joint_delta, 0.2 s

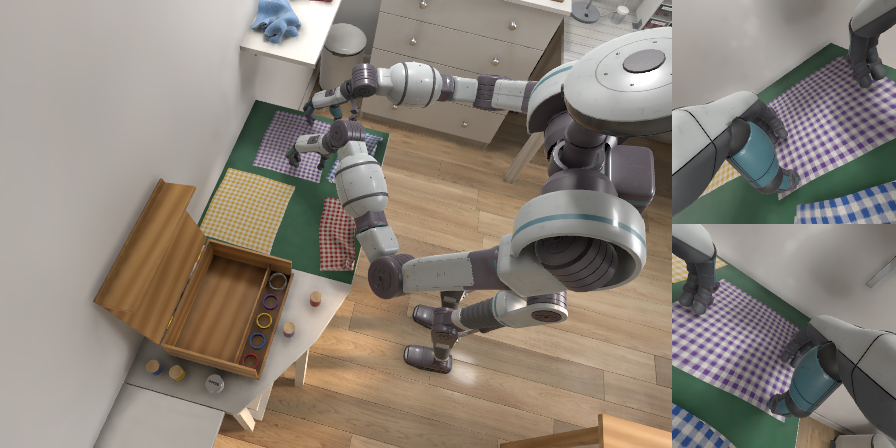R joints 34 45 -22 100 34 -62 23, 709 -366 38, 1 1 -100, 100 4 1, 60, tips 21 18 153, 30 98 154, 6 99 155. L joints 52 1 -54 87 -2 -85 56, 699 -179 38, 0 0 -100, -100 -4 0, 59, tips 21 -19 153, 30 -97 155, 6 -98 154. Torso joints 521. Base. Camera 440 741 1328, 7 -49 -87, -95 -29 9

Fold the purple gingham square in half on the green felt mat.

R517493496486503496493519t500489500i500510500m500510500 L510496506487506504493520t500512500i500489500m500489500 B500500500
